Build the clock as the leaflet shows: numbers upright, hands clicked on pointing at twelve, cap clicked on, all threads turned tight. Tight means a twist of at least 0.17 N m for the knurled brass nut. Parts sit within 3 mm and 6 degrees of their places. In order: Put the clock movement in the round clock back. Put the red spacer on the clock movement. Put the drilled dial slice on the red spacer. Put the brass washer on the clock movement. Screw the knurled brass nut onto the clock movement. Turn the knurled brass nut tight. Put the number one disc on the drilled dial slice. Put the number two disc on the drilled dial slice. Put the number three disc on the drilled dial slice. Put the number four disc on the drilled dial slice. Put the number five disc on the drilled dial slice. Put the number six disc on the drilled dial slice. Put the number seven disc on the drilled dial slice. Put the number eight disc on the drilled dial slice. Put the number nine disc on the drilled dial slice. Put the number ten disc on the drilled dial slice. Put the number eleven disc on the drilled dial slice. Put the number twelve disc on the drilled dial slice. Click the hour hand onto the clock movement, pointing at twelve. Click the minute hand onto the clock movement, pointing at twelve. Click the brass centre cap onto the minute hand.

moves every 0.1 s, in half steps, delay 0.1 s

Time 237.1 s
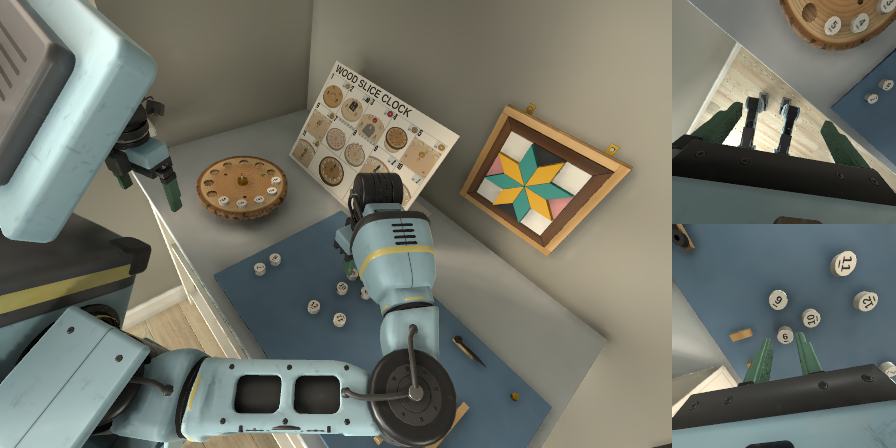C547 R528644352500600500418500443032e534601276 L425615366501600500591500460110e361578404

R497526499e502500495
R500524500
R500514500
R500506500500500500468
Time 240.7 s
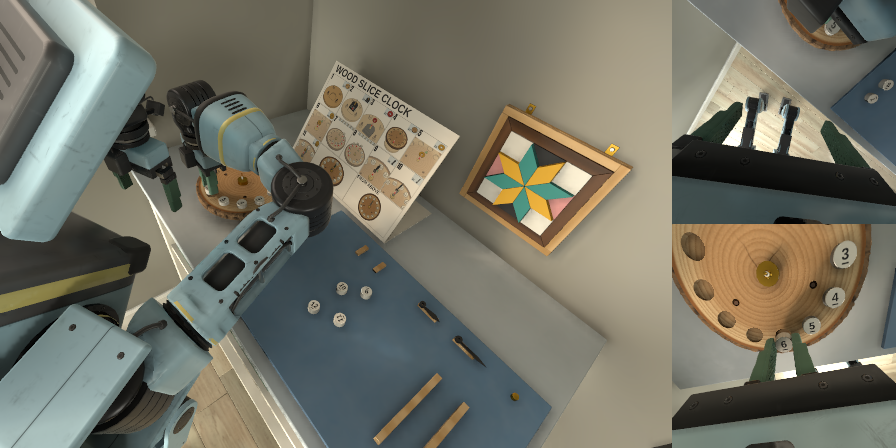C547 R441638397500600500565500424022e498590345 L425615366501600500591500460110e361578404

R501508502
R501512502
R500512500
R500512500
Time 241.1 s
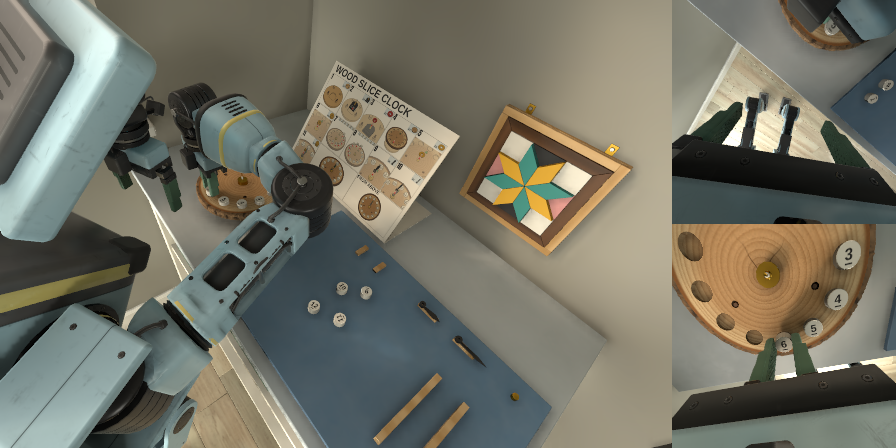C547 R442640398500600500565500424022e498591345 L425615366501600500591500460110e361578404

R500512500
R500508500
hold
hold
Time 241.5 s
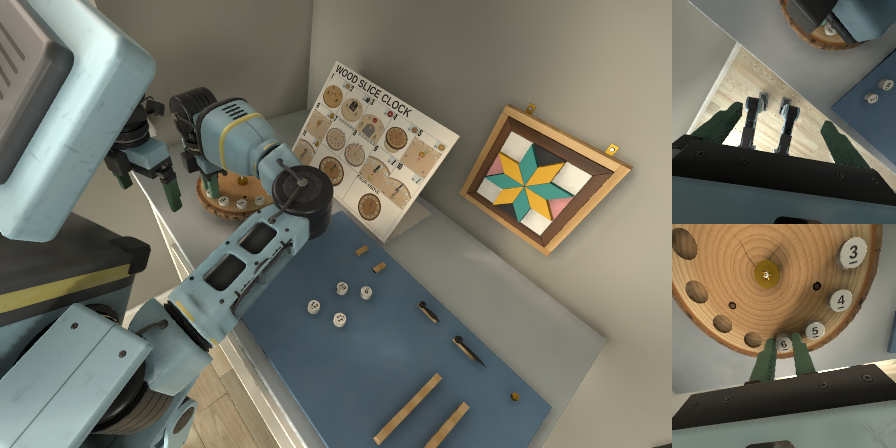C547 R442641397500600500565500424022e499592346 L425615366501600500591500460110e361578404

R500502500500500500510
hold
hold
hold
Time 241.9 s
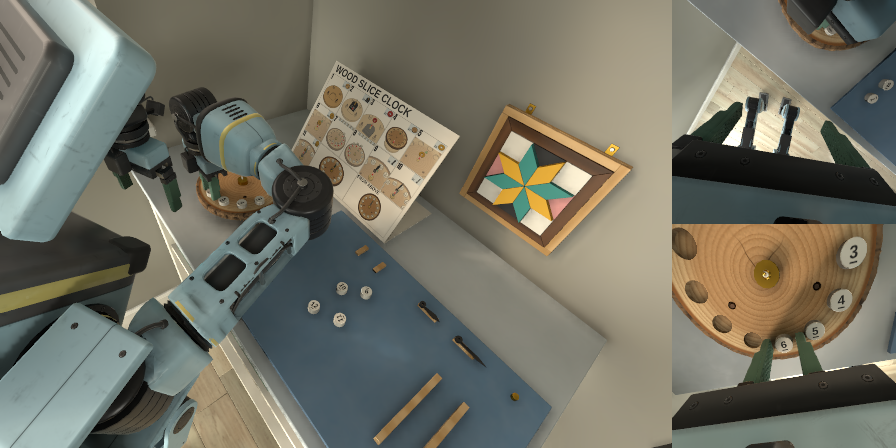C547 R442642397500600500565500424032e499592346 L425615366501600500591500460110e361578404

R500496500
R500482500
R504468494500498500500
R527466464500480500500
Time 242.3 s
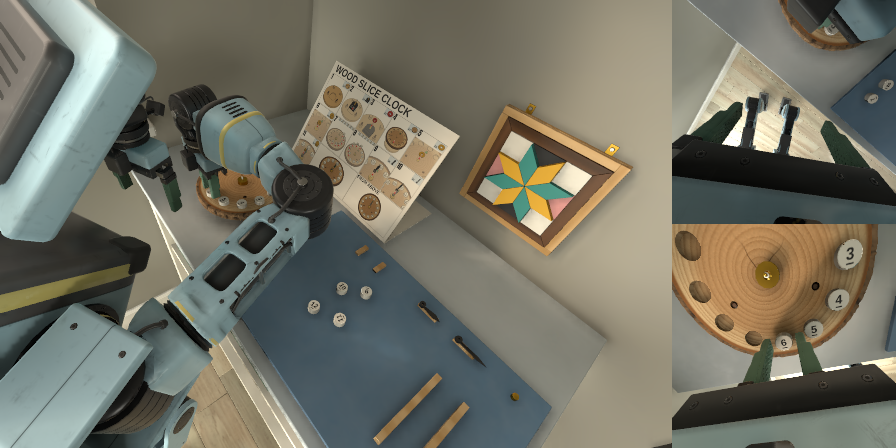C547 R442639397500600500565500424032e498592345 L425615366501600500591500460110e361578404

R554472429500462500500
R573488407500450500500e582502425
R579502396500444500500e586510408
R581508390500442500500e584518396
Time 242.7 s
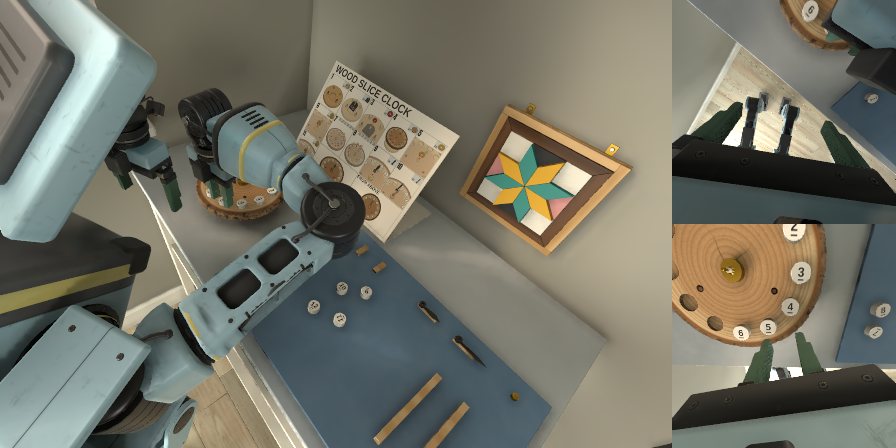C547 R454635382500600501584500446032e510590335 L425615365501600500591499459110e361578404

R500500500500500500500 L500500500500500500500
R482498524507502508500 L493500509497496497500
R480500525
L500502500
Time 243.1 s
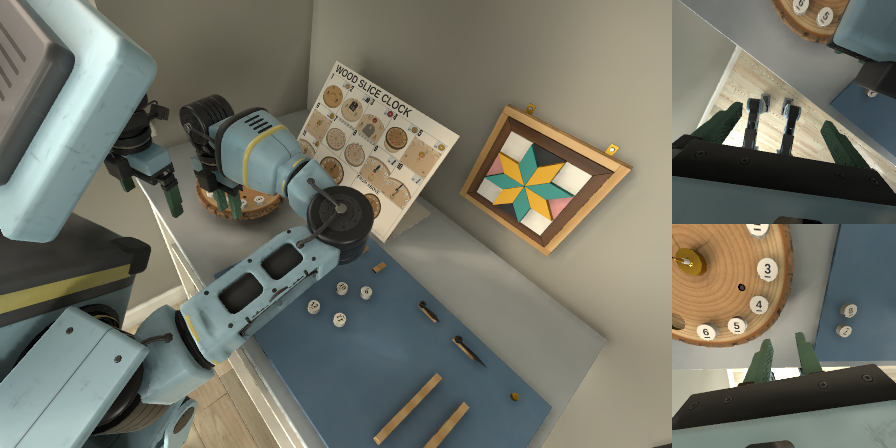C547 R457635378507600494583491445032e513589331 L427615363500600502589501455110e364577403

hold
hold
R497500503503496503500 L496498491494502500500
L489496477486508503500
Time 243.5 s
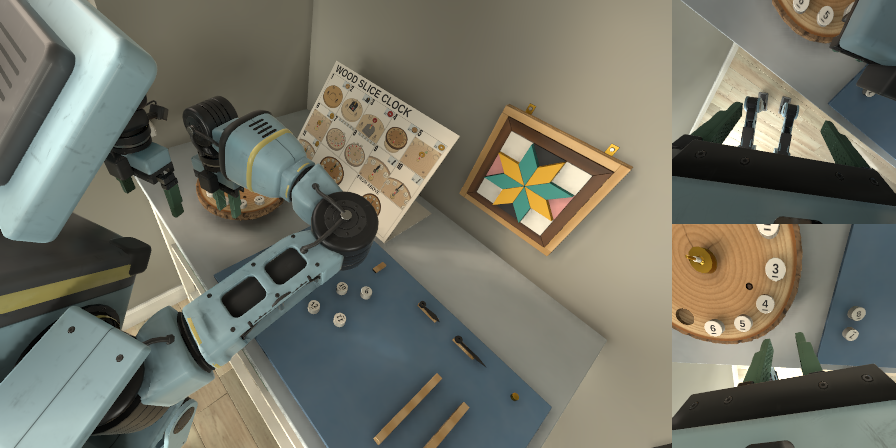C547 R457635377503600498586496448032e514590330 L427616363501600500590499456110e363578403

L483492462479512506500
L477490453474514510500
L475488448470516512500e510518503
L472488446470518512500e508518503
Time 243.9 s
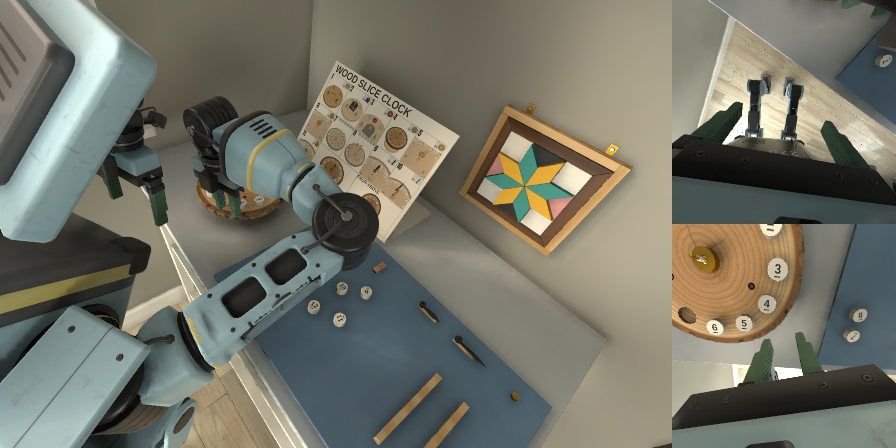C547 R457635378502600499586497449032e515591330 L423614354495598483586496449110e364581404

L475490452474516510500
L481492462478512511500
L489496477486506508500
hold
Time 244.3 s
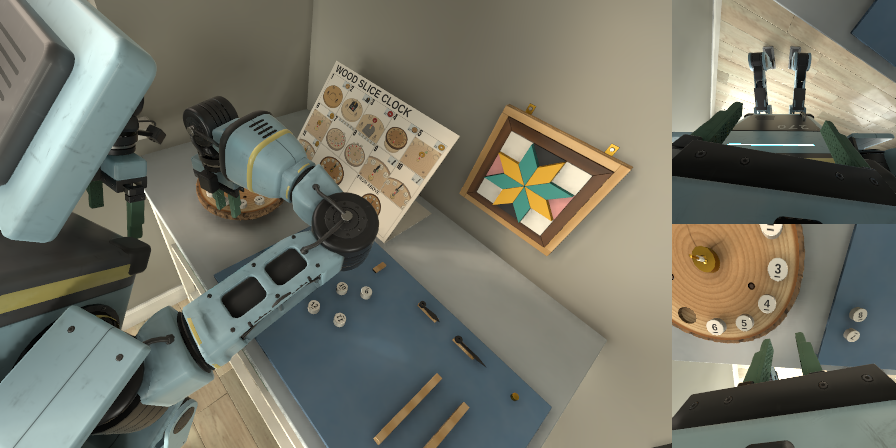C547 R457635378502600499586497449032e515591330 L418612345485593467580492441110e366585405

hold
R503500497500498500500
R517502478501486502500 L500500500
R532504457501472502500
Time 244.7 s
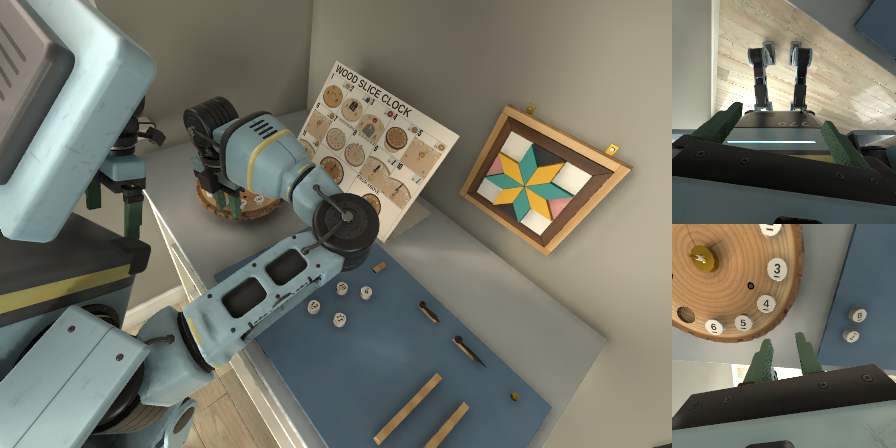C547 R457635377502600499587497451032e515591330 L418612344484593466580492441110e367586405

R551506433501456504500
R563508415502444506500
R567514409502442506500e555526388
R561522416500444506500e544526388
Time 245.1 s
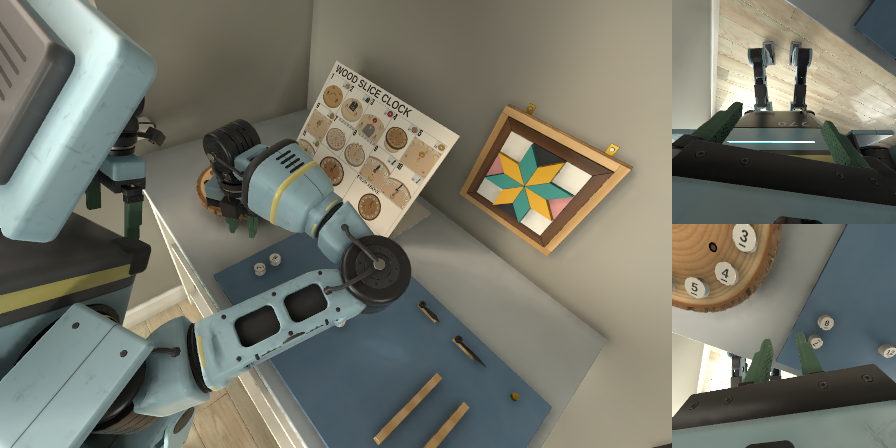C547 R469637361499600501599501483032e525595314 L418612344484593466580492441110e367586405

R543532444500462504500
R521542472500482500500
R505530491
R502510499
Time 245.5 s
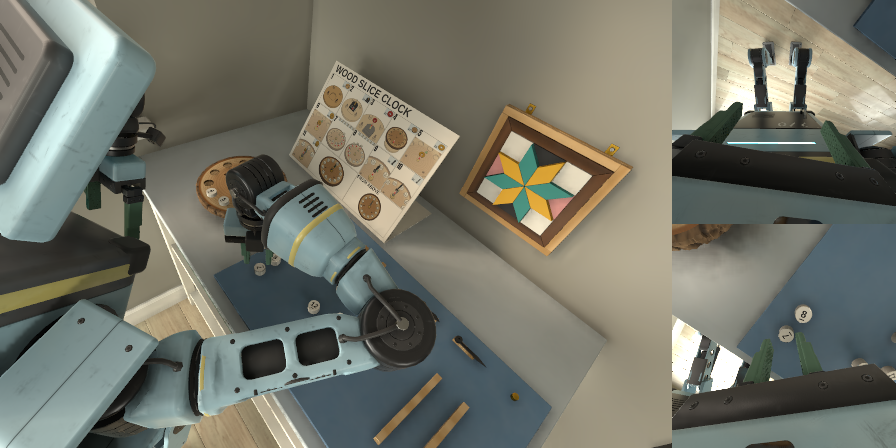C547 R477644351497600501600503507032e532602296 L418612344484593466580492441110e367586405

R500500500498500501500
hold
R500500500500500500500
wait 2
R502512499499500498500
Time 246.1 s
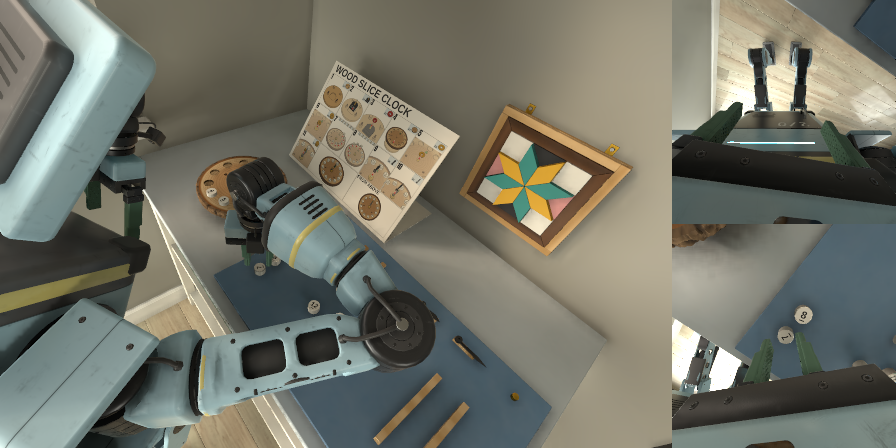C547 R477644351497600501600503507032e532602296 L418612344484593466580492441110e367586405

R504524499499500496500
R502526499499500496500
R499524498
R500516500
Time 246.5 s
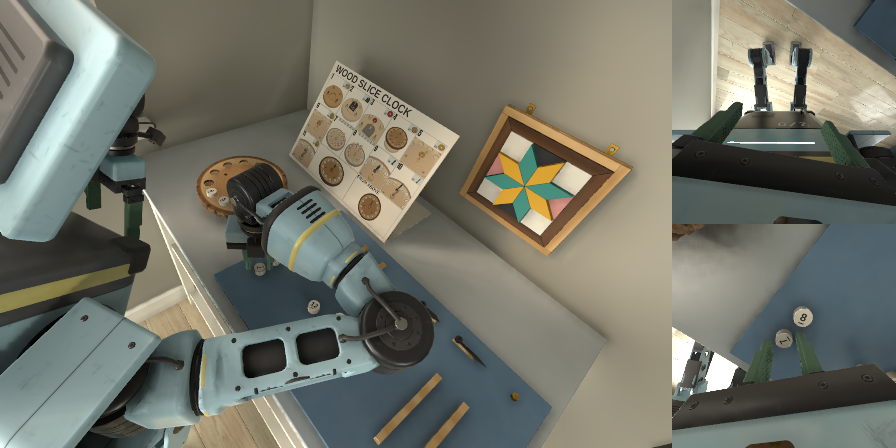C547 R477648351499600500600501507032e532603297 L418612344484593466580492441110e367586405

R500504500502500499467
hold
R500500500500500500500
hold
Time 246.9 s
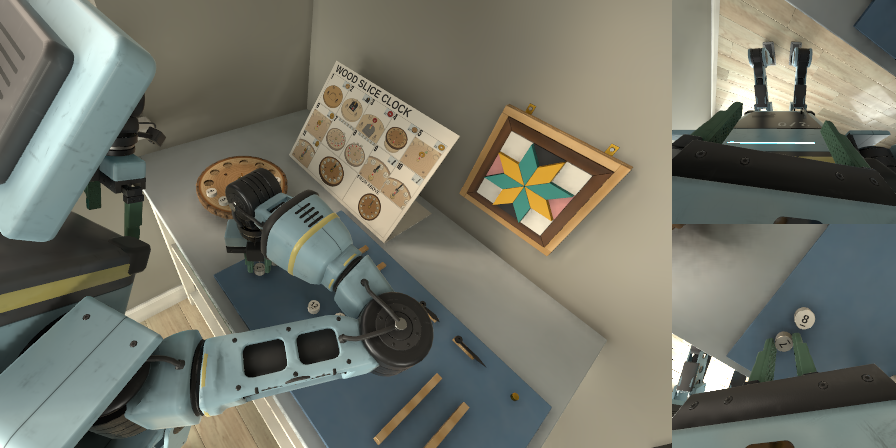C547 R477650351499600501600501507023e532604297 L418612344484593466580492441110e367586405

R500496500
R500480500
R499460503500504500500
R496436517500518500500e493466520
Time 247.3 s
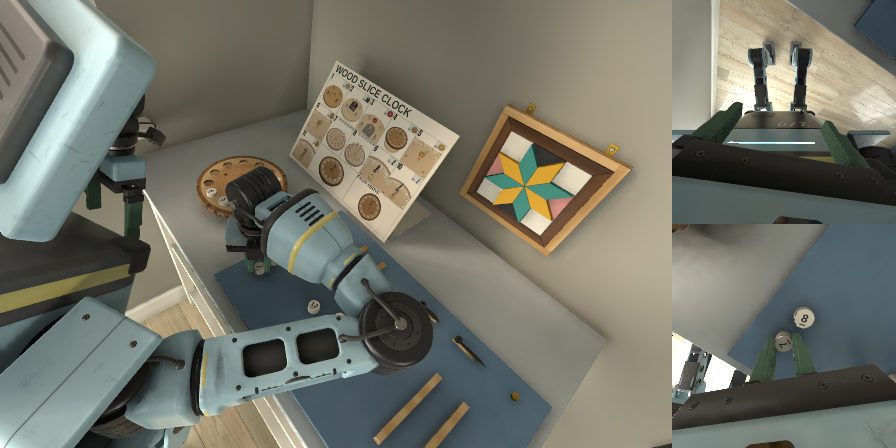C547 R477648351499600500600501507022e532604297 L418612344484593466580492441110e367586405

R491424532500534500500e488456535
R487446548500552500500e482466548
R486480562500568500500e479478556
R484496569500574500500e477484556
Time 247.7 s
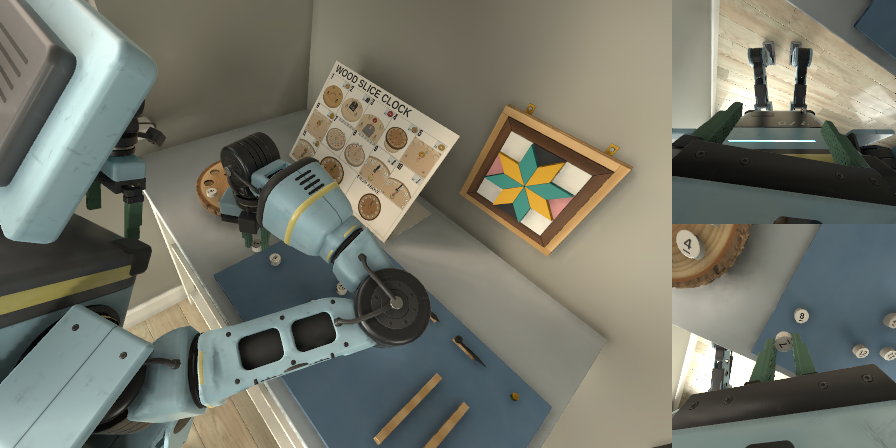C547 R475635357499600501599501483022e529596304 L418612344484593466580492441110e367586405

R484500569500576500500e475486557
R482498569500576500500e472486554
R482498568502574499500e469486553
R478498565502574499500e472490548
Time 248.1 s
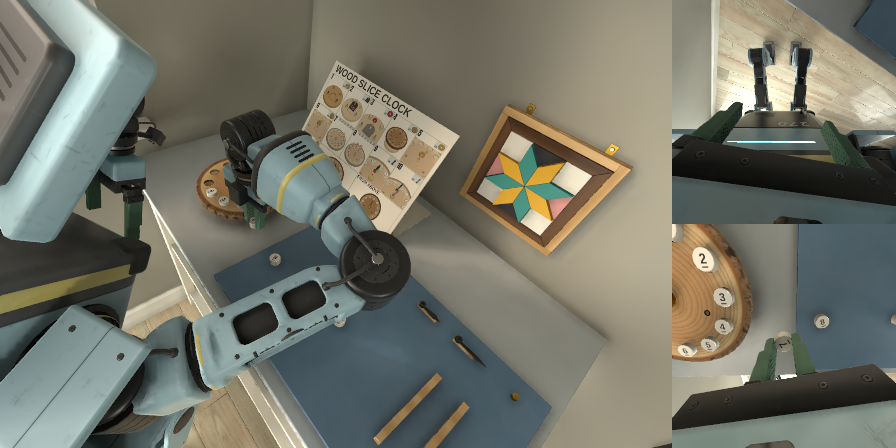C547 R472634372500600500574500432022e524593316 L418612344484593466580492441110e367586405

R474500560500576500500e467486547
R467498554500576500500
R461498548502574499500
R455498544502574499500
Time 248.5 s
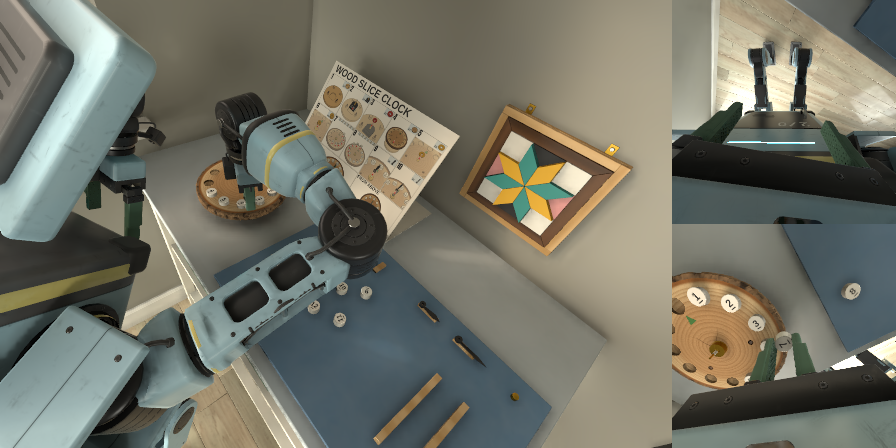C547 R466634385500600500526500403022e516590327 L418612344484593466580492441110e367586405

R449498540502576499500
R446498538500576500500
R448498538500574500500e455484537
R448498538500574500500e450482537
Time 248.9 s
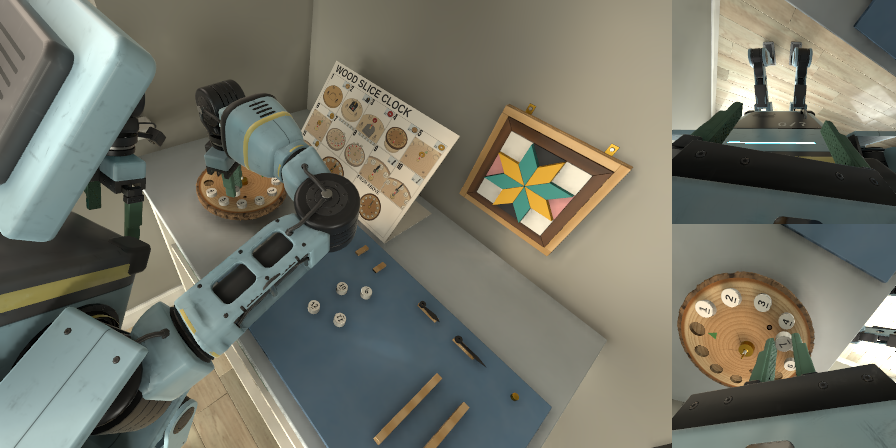C547 R455634394501600500470500405022e507587337 L418612344484593466580492441110e367586405

R448498538502576499500e450482532
R446498538502576499500
R447500536500572500500
R458510530501558502500
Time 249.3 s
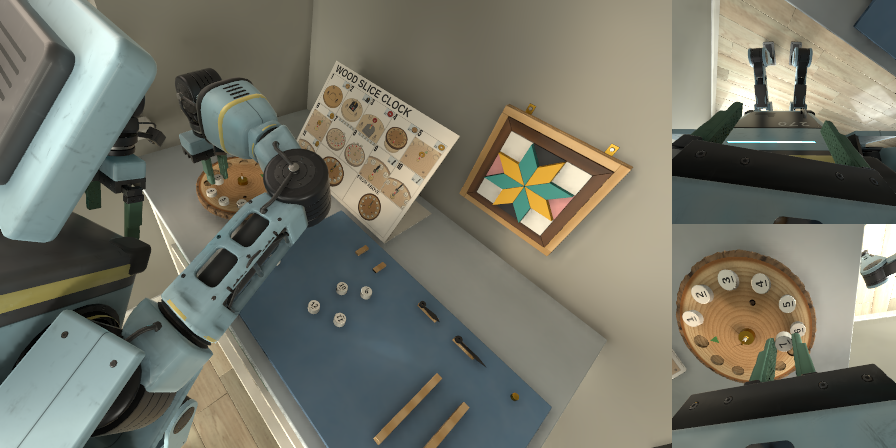C547 R444633402501600500423501436022e495583345 L418612344484593466580492441110e367586405

R471520520503542501500
R487522510502522499500
R497518503
hold
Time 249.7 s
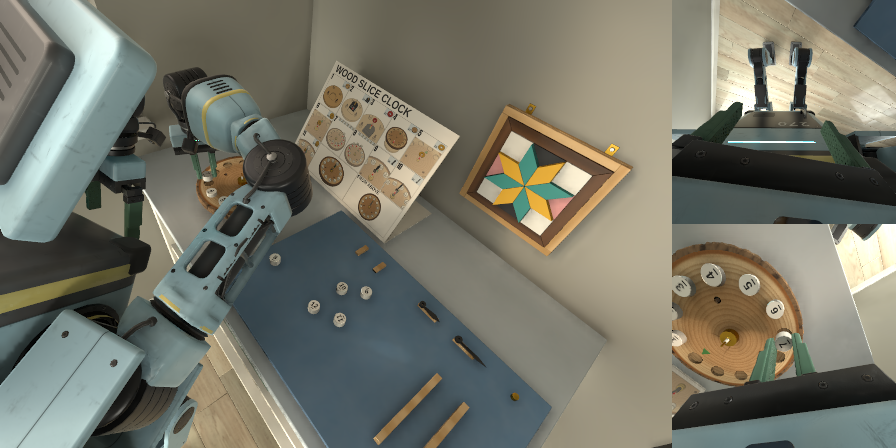C547 R437637407501600500407501464022e488584350 L418612344484593466580492441110e367586405

hold
hold
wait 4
R498506501
R499510503
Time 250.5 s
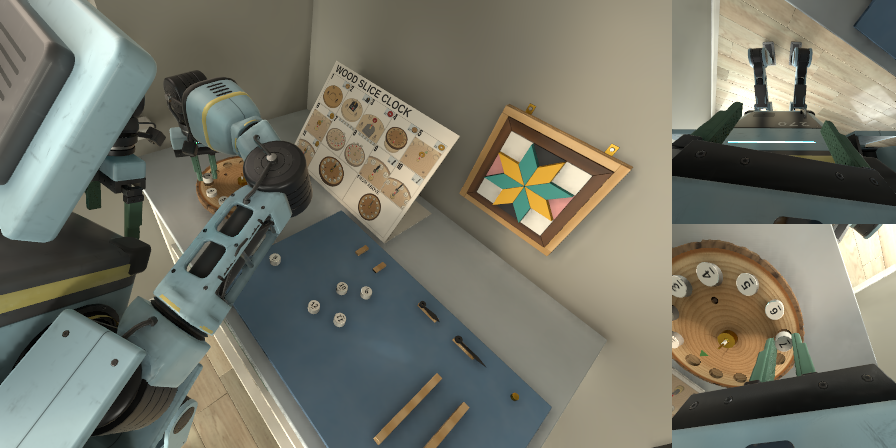C547 R437638407501600500407501464022e489585350 L418612344484593466580492441110e367586405

R499512503
R500512500
R500512500
R502510499
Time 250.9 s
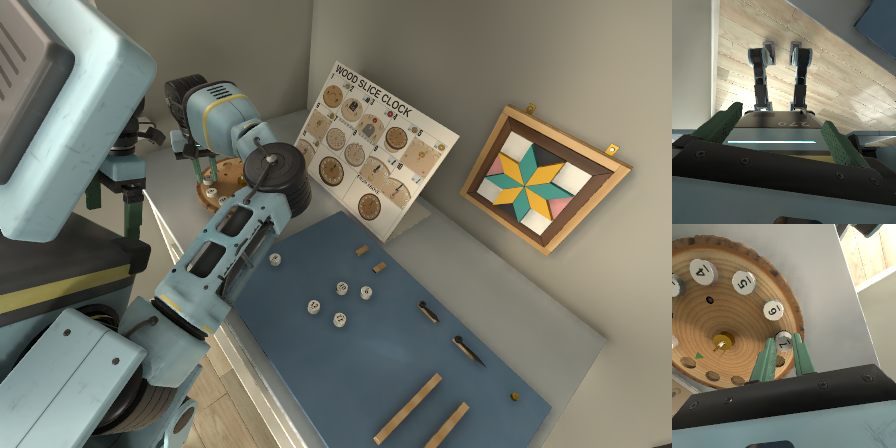C547 R437640407501600500407501464022e489586350 L418612344484593466580492441110e367586405

R500508500
hold
hold
R500502500500500500510
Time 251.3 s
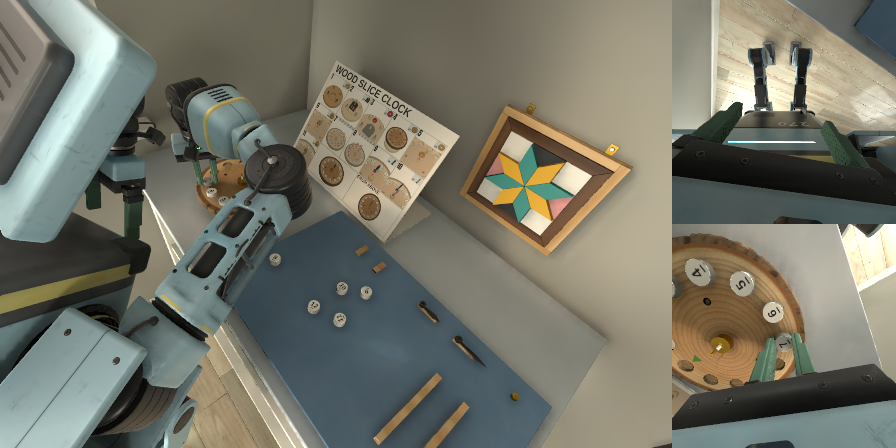C547 R437641407501600500407501464022e489587350 L418612344484593466580492441110e367586405

hold
hold
hold
R500490500
R500474500
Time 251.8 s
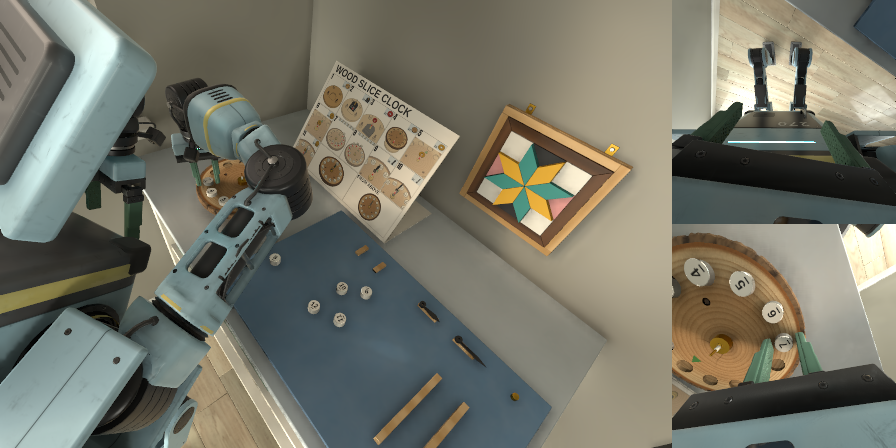C547 R437642407501600500407501464032e489587350 L418612344484593466580492441110e367586405

R518464486500494500500
R550466463500482500500
R580480442498472501500
R599494431499466503500e594498426
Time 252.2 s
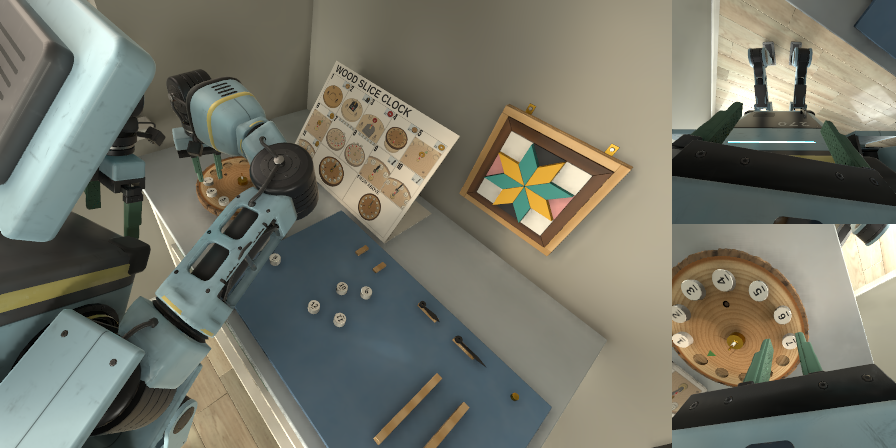C547 R442635404501600500409501458032e494584347 L418612344484593466580492441110e367586405

R601504424499464503500
R600506415500462500500
R592508408500462500500
R583508400498462501500
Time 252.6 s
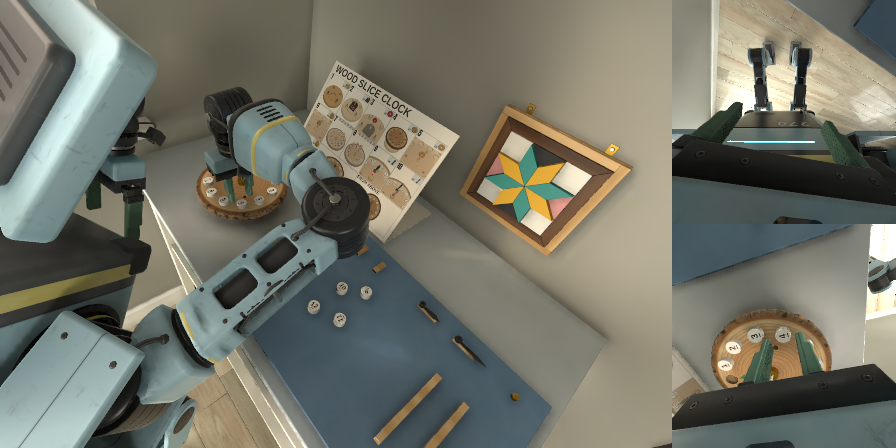C547 R463635387500600501423501436032e514586329 L418612344484593466580492441110e367586405

R575510397497462499500
R568514396497464499500e551520390
R552524413497472499500
R531540447498482501500
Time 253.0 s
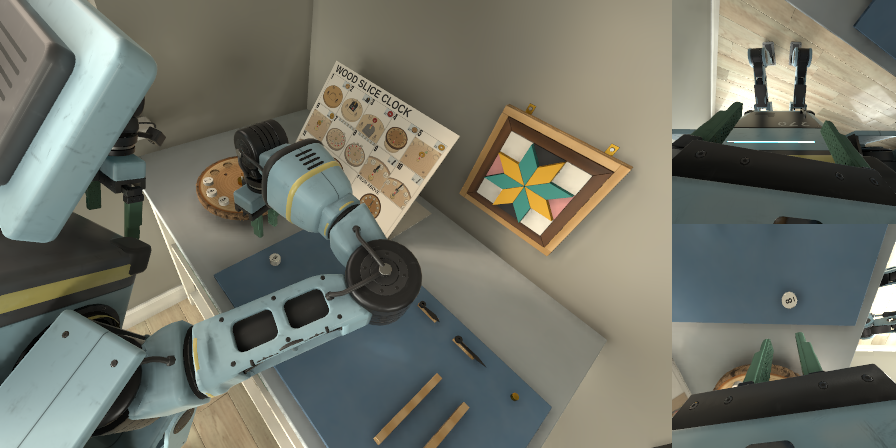C547 R480637365500600500444500417032e528591305 L418612344484593466580492441110e367586405

R513542478
R504522494
R502504499499500498500
R500500500
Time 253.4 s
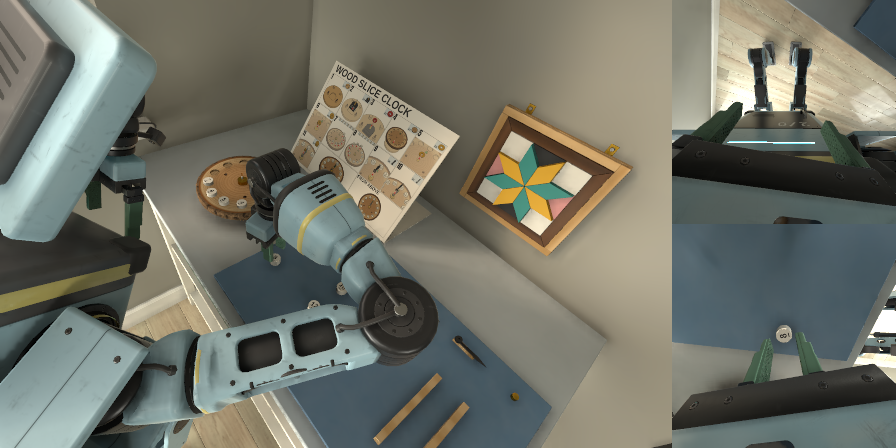C547 R484644358500600500451500413032e531595297 L418612344484593466580492441110e367586405

hold
hold
hold
hold
R500512500
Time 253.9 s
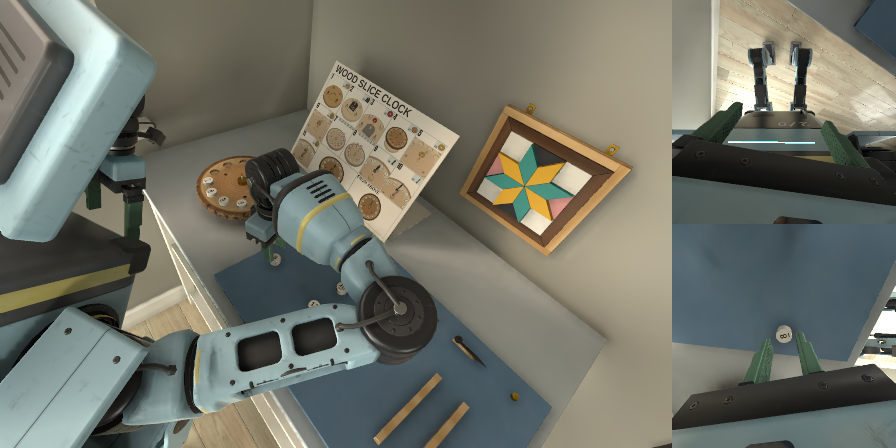C547 R484644358500600500451500413032e531595297 L418612344484593466580492441110e367586405

R500526500501500502500
R502530499
R502524499
R500514500
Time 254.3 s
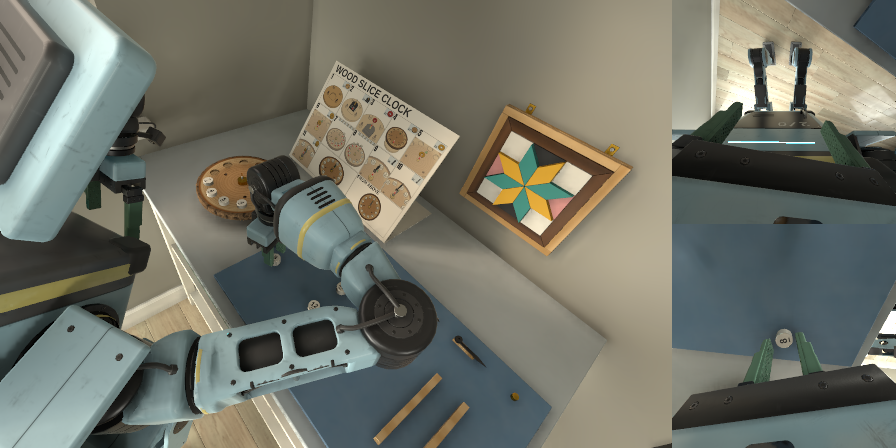C547 R484648358500600500451500413032e531597297 L418612344484593466580492441110e367586405

R500504500500500500467
R500500500
hold
hold
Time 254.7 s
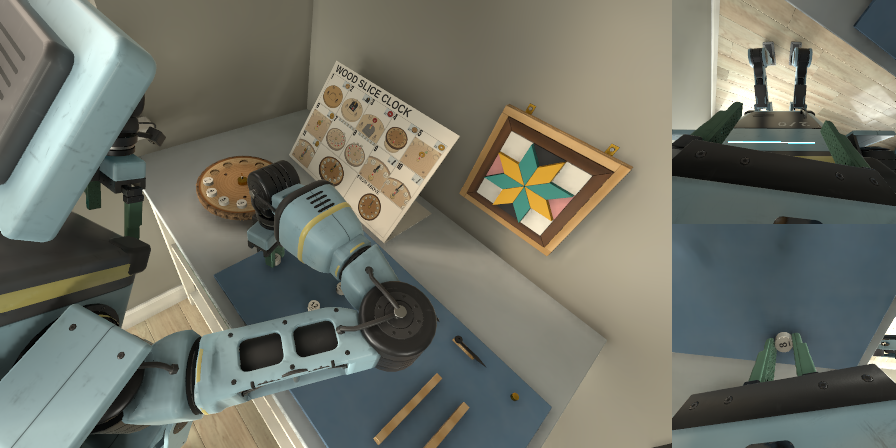C547 R484650358499600500451500413023e532598297 L418612344484593466580492441110e367586405

R500496500
R500480500
R499458503
R493428514500502500500e492462512
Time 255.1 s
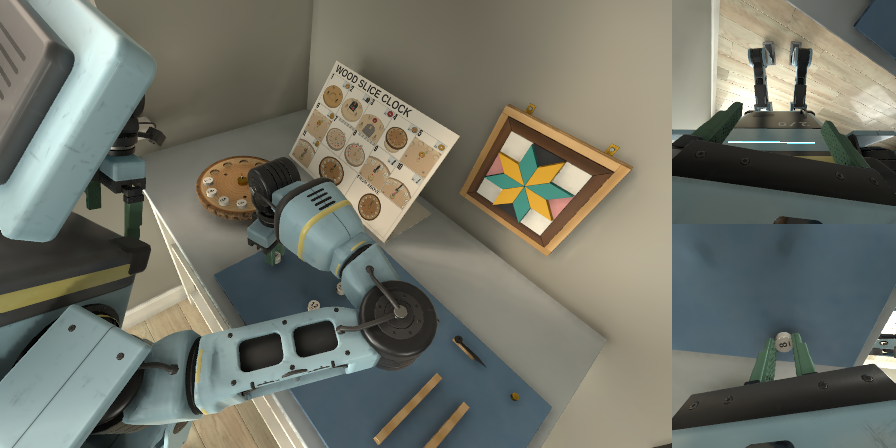C547 R484647358500600500451500413022e532597297 L418612344484593466580492441110e367586405

R481410529500504500500
R463424560500510500500
R447452588500514500500
R435478603499516498500
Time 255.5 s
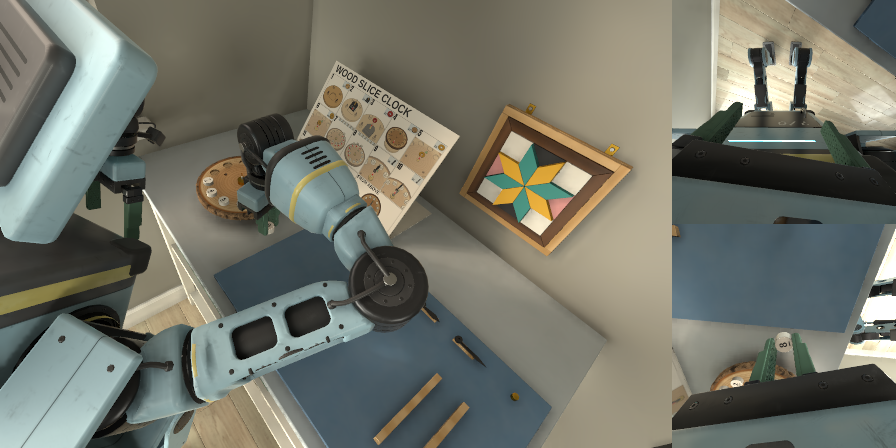C547 R479631367499600500447500415022e528589305 L418612344484593466580492441110e367586405

R430494605500518500500e436476605
R425502603502518499500
R423502599502518499500
R419502599503518501500 L500500500
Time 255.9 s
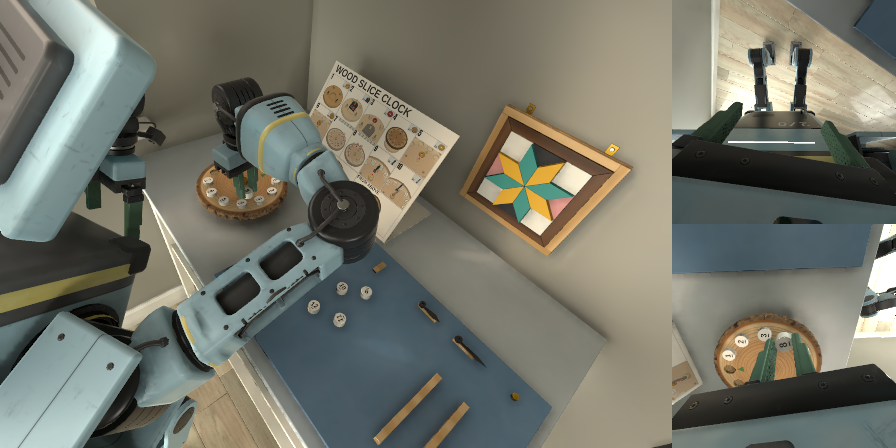C547 R463629390500600499436500423022e514583328 L418612344484593466580492441110e367586405

R415502596503518501500
R415504594502518499500
R419508590502518499500
R440528567502514499500
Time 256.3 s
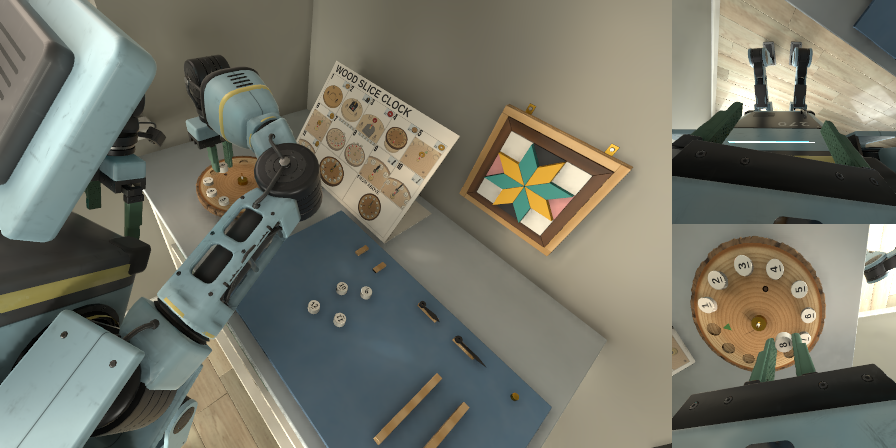C547 R445629410500600499426499432022e493583347 L418612344484593466580492441110e367586405

R464548540502508499500
R487544520
R498526507e497506503
hold
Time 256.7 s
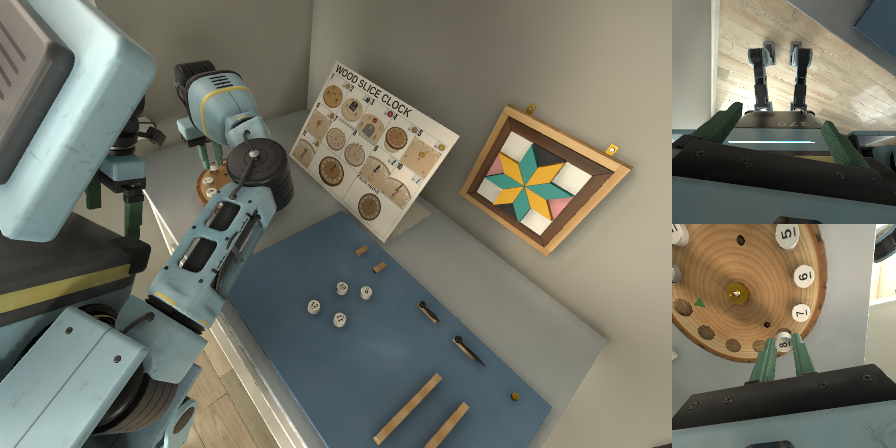C547 R438637418500600500423500436022e481587354 L418612344484593466580492441110e367586405

hold
hold
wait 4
R500506500
R499512503
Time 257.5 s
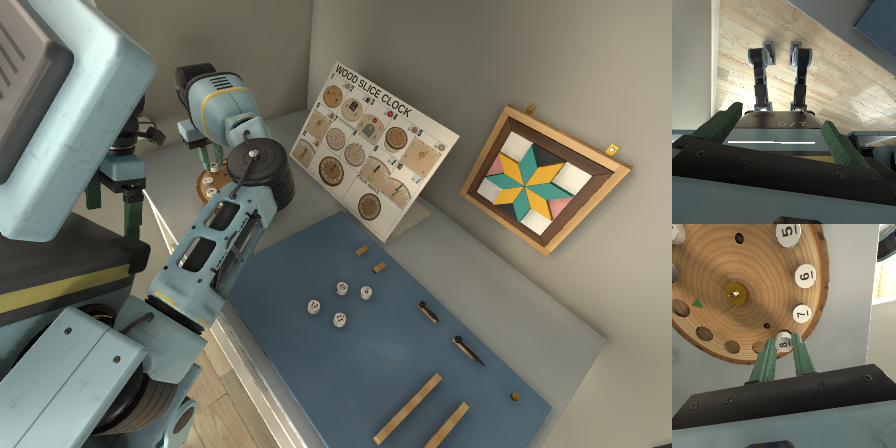C547 R438638418500600500423500436022e481587354 L418612344484593466580492441110e367586405

R499514503
R500512500
R502510499
R500510500
